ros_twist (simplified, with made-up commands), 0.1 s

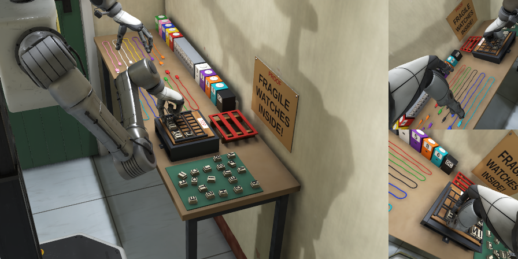R 474 65 80, -9 0 -100, 100 0 -9, 10, tips 16 33 134, 16 70 135, 7 48 67, -11 46 60. L 424 359 238, 0 0 -100, -91 42 0, 104, tips 9 10 133, 25 -112 135, 6 -113 135, -11 -113 131. Base. Camera 38 -1388 1048, 29 78 -56, 94 -34 0

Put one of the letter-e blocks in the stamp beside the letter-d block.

right_twist: {linear: {x: 0.005, y: 0.000, z: 0.003}, angular: {x: 0.00, y: 0.00, z: 0.00}}
right_gripper: {position: 0.011}
right_thumb: {thumb_x: 0.005, thumb_y: -0.015, thumb_z: 0.000}
right_index: {index_x: 0.000, index_y: 0.015, index_z: 0.000}
right_middle: {middle_x: 0.000, middle_y: 0.000, middle_z: 0.000}
right_ring: {ring_x: 0.000, ring_y: 0.000, ring_z: 0.000}
left_twist: {linear: {x: 0.000, y: 0.000, z: 0.000}, angular: {x: 0.00, y: 0.00, z: 0.00}}
left_gripper: {position: 0.104}
left_thumb: {thumb_x: 0.000, thumb_y: 0.000, thumb_z: 0.000}
left_index: {index_x: 0.000, index_y: 0.000, index_z: 0.000}
left_middle: {middle_x: 0.000, middle_y: 0.000, middle_z: 0.000}
left_ring: {ring_x: 0.000, ring_y: 0.000, ring_z: 0.000}
cmd_vel: {linear: {x: 0.000, y: 0.000}, angular: {z: 0.00}}
